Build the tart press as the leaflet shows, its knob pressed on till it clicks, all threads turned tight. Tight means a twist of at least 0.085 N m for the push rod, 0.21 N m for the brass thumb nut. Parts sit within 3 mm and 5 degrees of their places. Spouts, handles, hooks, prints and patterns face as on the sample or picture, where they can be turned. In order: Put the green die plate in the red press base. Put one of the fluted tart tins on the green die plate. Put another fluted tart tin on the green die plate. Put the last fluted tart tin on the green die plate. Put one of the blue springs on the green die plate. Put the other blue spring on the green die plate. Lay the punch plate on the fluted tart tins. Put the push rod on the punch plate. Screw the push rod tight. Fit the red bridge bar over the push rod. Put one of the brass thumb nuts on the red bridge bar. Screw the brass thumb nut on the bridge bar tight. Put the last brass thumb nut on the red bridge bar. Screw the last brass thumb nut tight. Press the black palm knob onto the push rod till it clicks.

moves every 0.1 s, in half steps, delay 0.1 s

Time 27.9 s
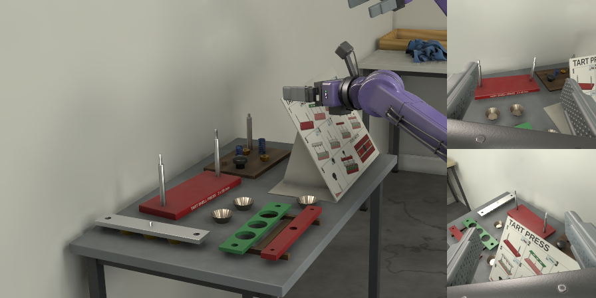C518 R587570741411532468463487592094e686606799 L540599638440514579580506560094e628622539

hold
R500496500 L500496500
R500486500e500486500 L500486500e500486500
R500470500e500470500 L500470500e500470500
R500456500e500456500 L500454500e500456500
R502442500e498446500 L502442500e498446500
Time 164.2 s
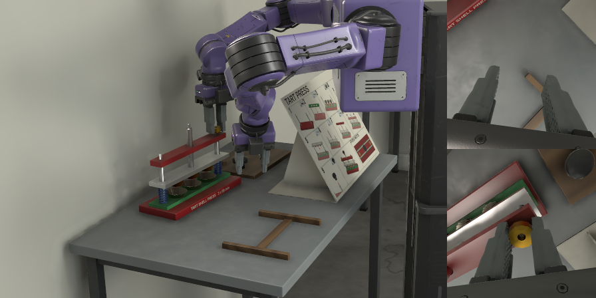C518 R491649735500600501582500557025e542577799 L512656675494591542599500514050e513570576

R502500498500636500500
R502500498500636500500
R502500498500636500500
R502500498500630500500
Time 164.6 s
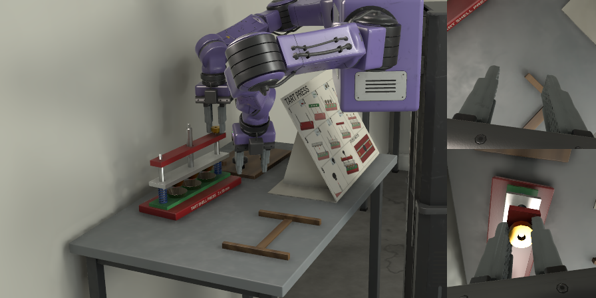C518 R491649735500600501598500478025e543580799 L512655675494591542599500514050e513570576

R502500500500592500500
hold
R500500500500514500500
hold
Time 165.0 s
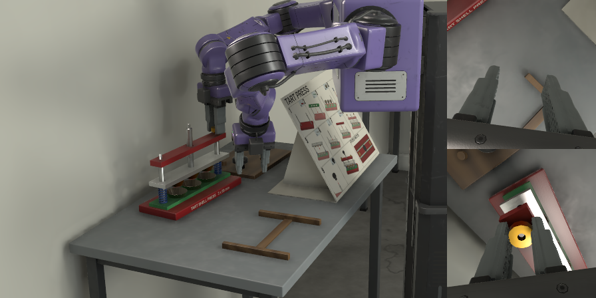C518 R491649735500600500561500421025e544582799 L512655675494591542599500514050e513570576

hold
R500500500500454500510
R500500500500410500500
R500500500500376500500e496488499
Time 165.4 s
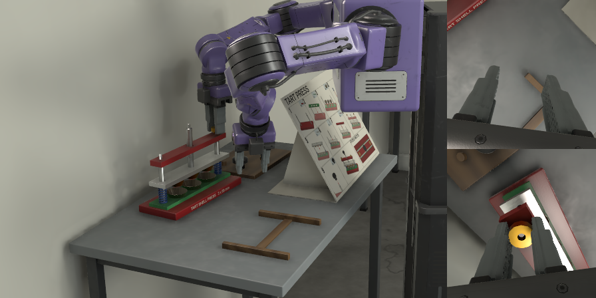C518 R491649735501600500564500423035e544582799 L512655675494591542599500514050e513570576

R500500498500366500500
R502500500500364500500
R500500500500364500500
R500500500500364500500
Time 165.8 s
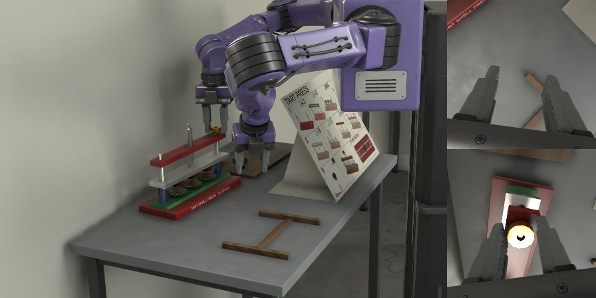C518 R491649735501600500599500490035e543579799 L512655675494591542599500514050e513570576

R500500500500364500500
R500500500500364500500
R500498500500364500500
R500498500500364500500e498484500
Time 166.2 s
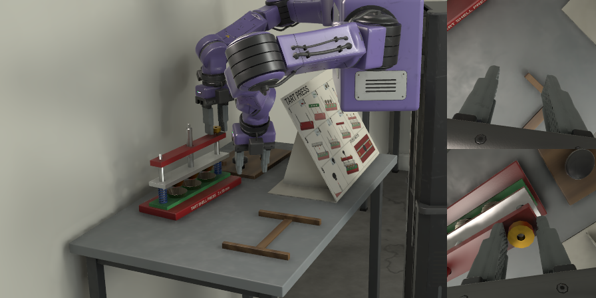C518 R491649735500600501582499558035e542575799 L512655675494591542599500514050e513570576

R500500500500364500500
R500500500500364500500
R500500500500364500500
R500500500500366500500
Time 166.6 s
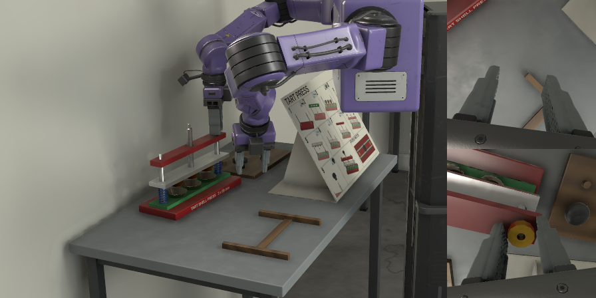C518 R491649735500600501503499600035e541572799 L512655675494591542599500514050e513570576

R500500500500366500500
R500498500500364500500e498486498
R500498498500364500500
R500500500500364500500
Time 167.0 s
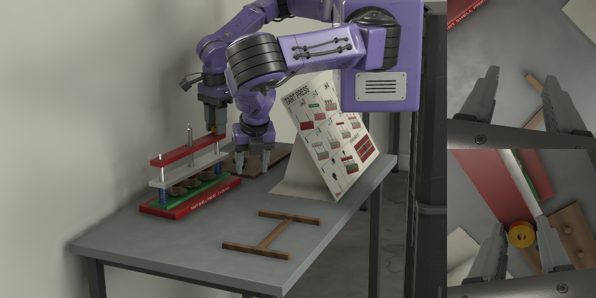C518 R491649735499600500430499571035e541568798 L512655675494591542599500514050e513570576

R500500500500364500500
R500500500500364500500
R500500498500364500500
R500500500500364500500e497488496
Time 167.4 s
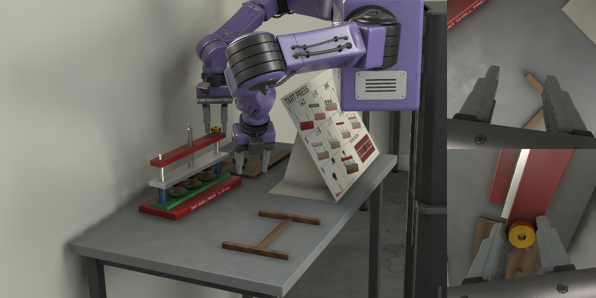C518 R491649735499600500400499497035e540565797 L512656675494591542599500514050e513570576

R500500500500364500500
R502500500500364500500
R500498500500364500500
R500498500502364500500
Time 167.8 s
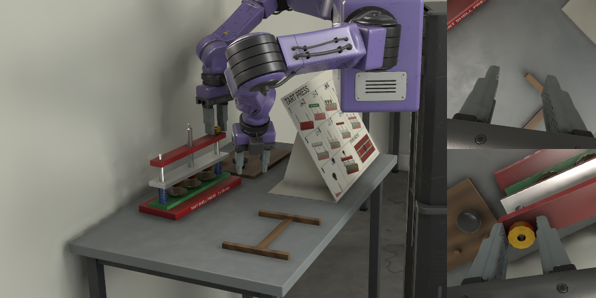C518 R491649735500600499427499432035e539563797 L512656675494591542599500514050e513570576

R500500500502372500465
R500500500500408500500
R500500500500458500500
R500500498500528500500e500510502
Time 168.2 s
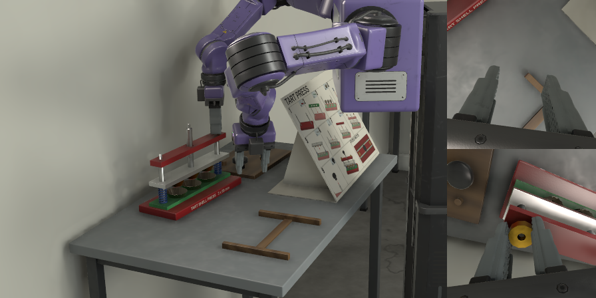C518 R491649735500600500503500400025e538559795 L512655675494591542599500514050e513570576

R500500498500584500500
R500500498500620500500
R500500498500634500500
R500500500498638500500
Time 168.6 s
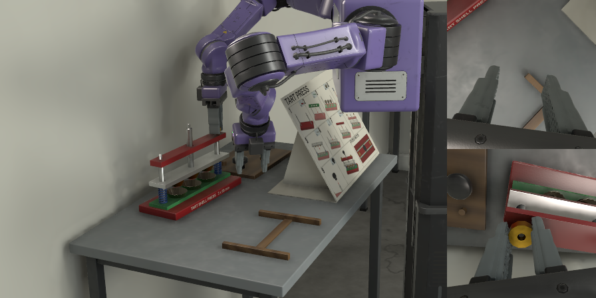C518 R491649735500600500470500405025e539561796 L512655675494591542599500514050e513570576

R500500500498638500500
R500500500500636500500e507522509
R500500500500636500500
R500500500498636500500
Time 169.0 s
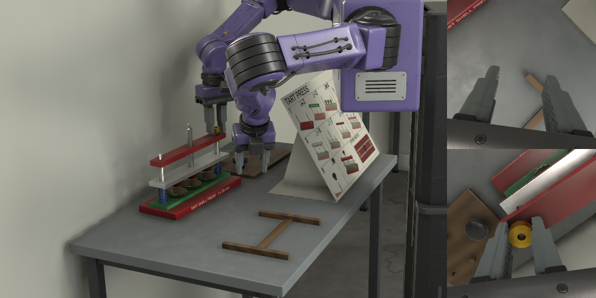C518 R491649735500600500410500457025e539564797 L512655675494591542599500514050e513570576

R500500500498638500500
R500500500500638500500
R500500500500636500500
R502500500500636500500e505524505
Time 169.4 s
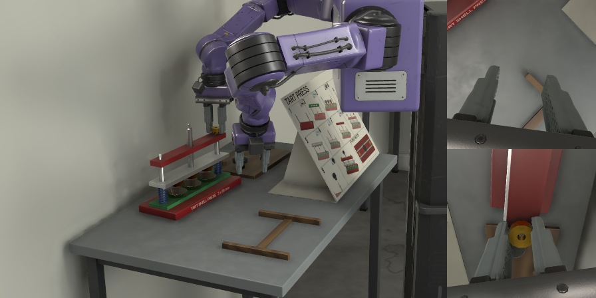C518 R491649735500600500407500537025e540567798 L512655675494591542599500514050e513570576

R502500500500636500500
R502500500500636500500
R502500500500636500500
R502500500500636500500
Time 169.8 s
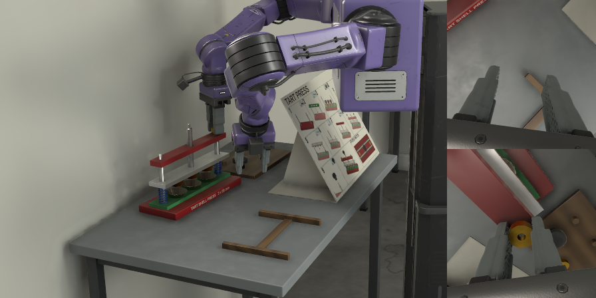C518 R491649735500600500464500593025e541571799 L512655675494591542599500514050e513570576

R502500500500636500500
R502500500500636500500
R502500500500638500500
R502500500500638500500e506524503
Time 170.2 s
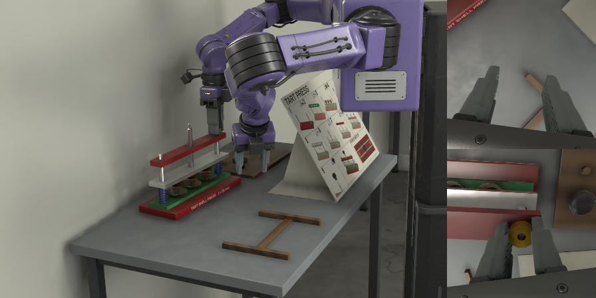C518 R491649735500600500544500590025e542573799 L512656675494591542599500514050e513570576

R502500500500636500500
R502500500500636500500
R502500500500636500500
R502500500500636500500
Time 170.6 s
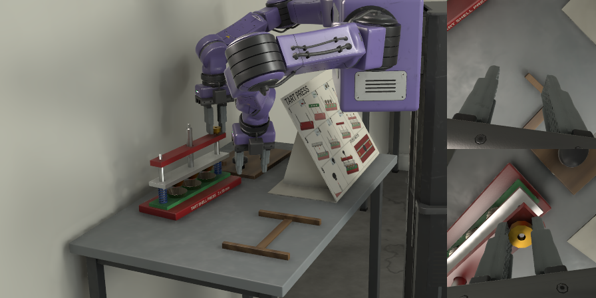C518 R491649735500600500592500539025e542577799 L512656675494591542599500514050e513570576

R502500500500636500500
R502500500500636500500
R502500500500630500500e506526499
R502500500500592500500
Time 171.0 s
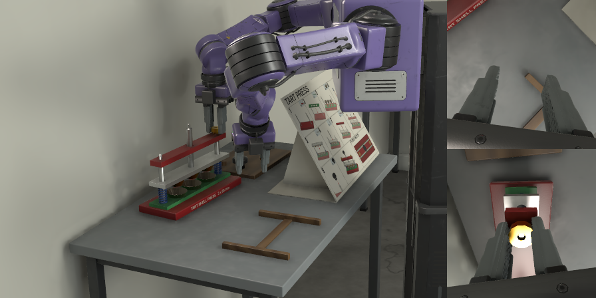C518 R491649735500600501591500459025e543580799 L512656675494591542599500514050e513570576

hold
hold
hold
hold
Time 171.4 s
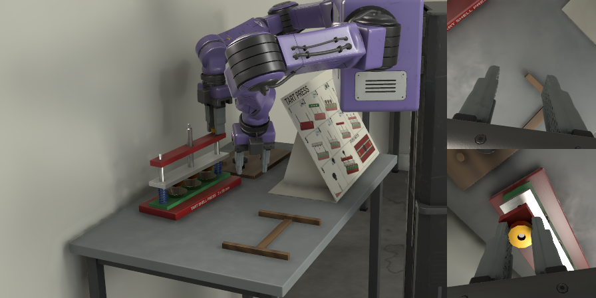C518 R491649735500600500560500420025e544583799 L512655675494591542599500514050e513570576

R502500500500456500510
R502500500500410500500
R500500500500376500500
R498500500500366500500
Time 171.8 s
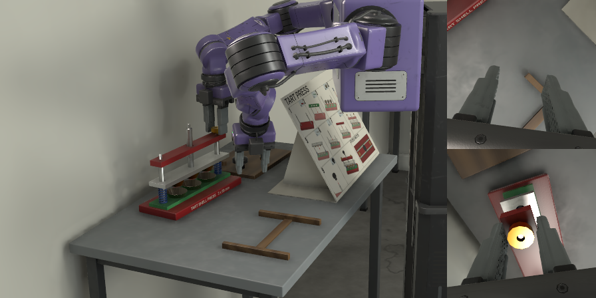C518 R491649735500600500582500443035e544582799 L512655675494591542599500514050e513570576

R498500500500364500500
R498498500500364500500
R500498500500364500500
R500498498500364500500e496486499
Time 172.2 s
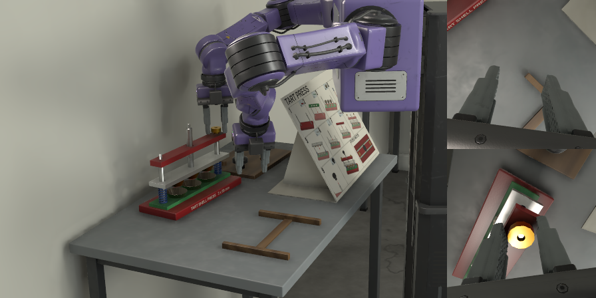C518 R491649735500600501599500510035e542578799 L512655675494591542599500514050e513570576

R502500498500364500500
R500500498500364500500
R500500500500364500500 L500500500
R500500500500364500500
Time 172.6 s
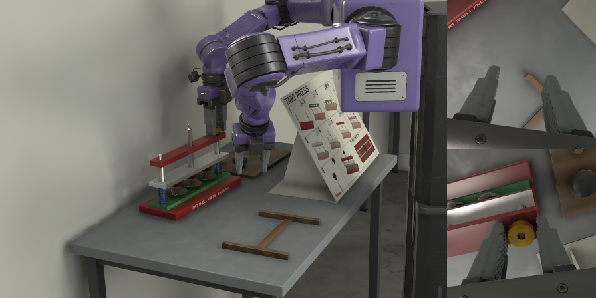C518 R491649735500600501552500585035e542575799 L512655675494591542599500514050e513570576

R500500500500364500500
R500498500500364500500
R500498500500364500500
R500500500500364500500e498484498
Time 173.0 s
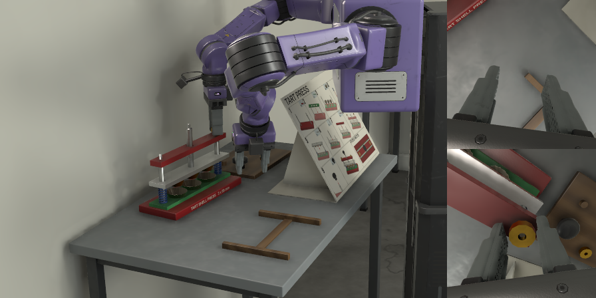C518 R491649735500600500473499596035e541571798 L512656675494591542599500514050e513570576

R500500500500366500500
R500500500500366500500
R500500500500364500500
R500500500500364500500e495486495
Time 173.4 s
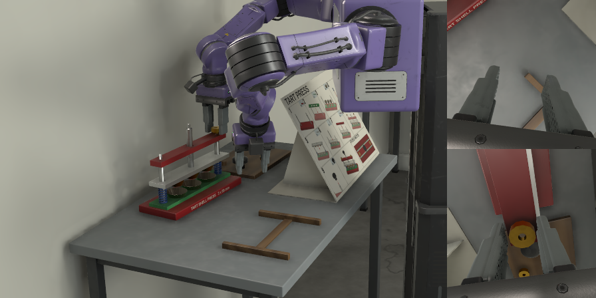C518 R491649735499600500411499547035e540568798 L512656675494591542599500514050e513570576

R500500500500364500500
R500500500500364500500
R500498500500364500500
R500498500500364500500
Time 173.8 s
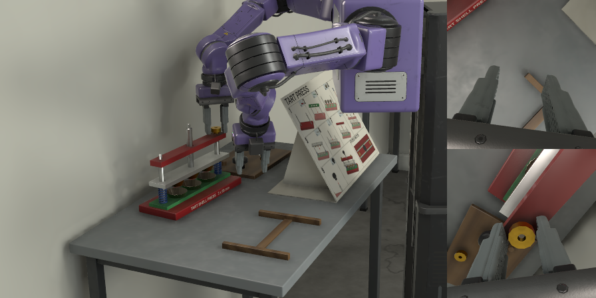C518 R491649735500600500406499467035e540565797 L512656675494591542599500514050e513570576

R500500500500364500500e495486495
R500500500500364500500
R500500500500364500500
R502500500502372500465
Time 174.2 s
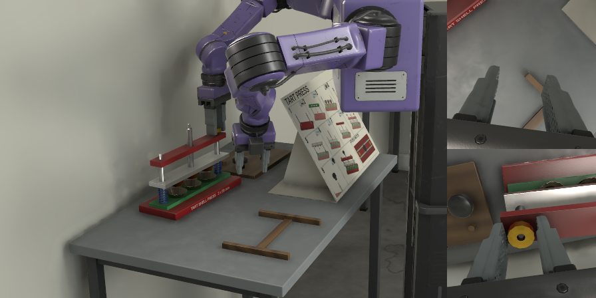C518 R491649735500600499460499408035e539562796 L512656675494591542599500514050e513570576

R500500500502408500500
R502500500500458500500
R502500498500526500500
R502500498500584500500e505516507
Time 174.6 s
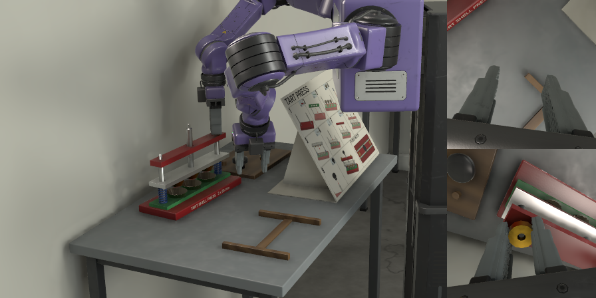C518 R491649735500600500507500400025e538559795 L512656675494591542599500514050e513570576

R502500498500620500500
R502500498500634500500
R502500498500638500500
R502500498500640500500
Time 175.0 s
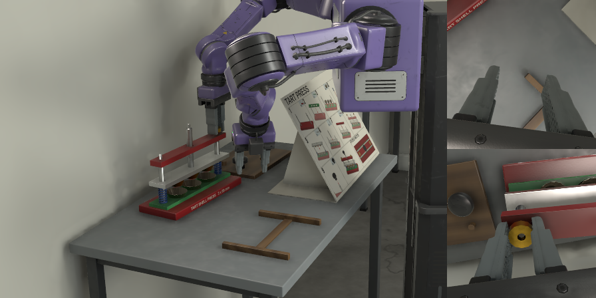C518 R491649735500600500443500418025e539562796 L512656675494591542599500514050e513570576

R502500498500640500500
R502500500498638500500e507524507
R502500500498638500500
R502500500498638500500
